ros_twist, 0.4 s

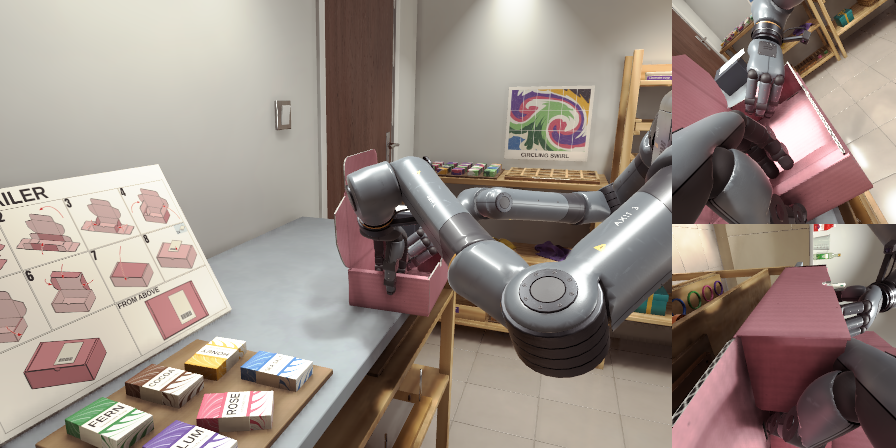R 571 -90 881, 74 19 -65, -12 98 16, 0, tips 17 36 124, 24 51 124, 6 51 122, -13 52 120. L 524 105 914, 1 -5 -100, -20 98 -6, 36, tips 18 -23 123, 26 -74 124, 6 -77 124, -15 -75 121. Base. Camera 209 938 1240, 45 -86 -24, -89 -46 -1

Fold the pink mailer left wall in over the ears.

right_twist: {linear: {x: 0.000, y: 0.000, z: 0.000}, angular: {x: 0.00, y: 0.00, z: 0.00}}
right_gripper: {position: 0.000}
right_thumb: {thumb_x: 0.000, thumb_y: 0.000, thumb_z: 0.000}
right_index: {index_x: 0.000, index_y: 0.000, index_z: 0.000}
right_middle: {middle_x: 0.000, middle_y: 0.000, middle_z: 0.000}
right_ring: {ring_x: 0.000, ring_y: 0.000, ring_z: 0.000}
left_twist: {linear: {x: 0.015, y: 0.003, z: -0.021}, angular: {x: 0.29, y: -0.05, z: -0.06}}
left_gripper: {position: 0.029}
left_thumb: {thumb_x: 0.000, thumb_y: -0.006, thumb_z: 0.000}
left_index: {index_x: -0.001, index_y: 0.004, index_z: 0.000}
left_middle: {middle_x: 0.000, middle_y: 0.004, middle_z: 0.000}
left_ring: {ring_x: 0.000, ring_y: 0.000, ring_z: 0.000}
cmd_vel: {linear: {x: 0.000, y: 0.000}, angular: {z: 0.000}}
